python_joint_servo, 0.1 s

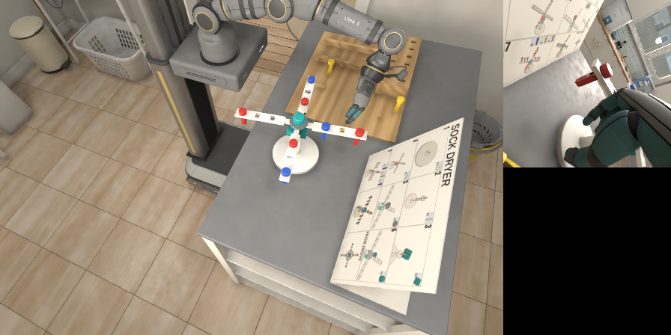R joints 0 64 -11 38 -32 89 84, 580 -160 988, -26 -7 -96, -2 -100 8, 22, tips 12 15 104, 13 64 105, 5 37 62. Torso joints 586. Base. Camera 595 -787 1717, -26 43 -87, 91 40 -7
arm.servo_j([0.004, 1.119, -0.198, 0.661, -0.563, 1.561, 1.467])
arm.gripper.move(0.022)
arm.move_thumb(0.012, 0.015, 0.104)
arm.move_index(0.013, 0.064, 0.105)
arm.move_middle(0.005, 0.037, 0.062)
torso.move(0.586)
base.move(0.000, 0.000, 0.000)

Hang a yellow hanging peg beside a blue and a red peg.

arm.servo_j([0.023, 1.252, -0.122, 0.566, -0.502, 1.503, 1.356])
arm.gripper.move(0.023)
arm.move_thumb(0.013, 0.015, 0.104)
